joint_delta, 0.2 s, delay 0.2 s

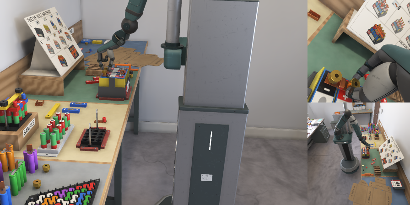R joints -74 35 125 -18 -1, 183 479 954, 1 0 -100, 27 96 1, 9, tips 16 29 124, 16 61 126, 7 45 69. Torso joints 746. Base. Camera -1415 192 1431, 93 3 -37, 5 -100 4

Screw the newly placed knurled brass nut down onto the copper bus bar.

R501500500501500506t494497500i506504500m500500500 B500500500
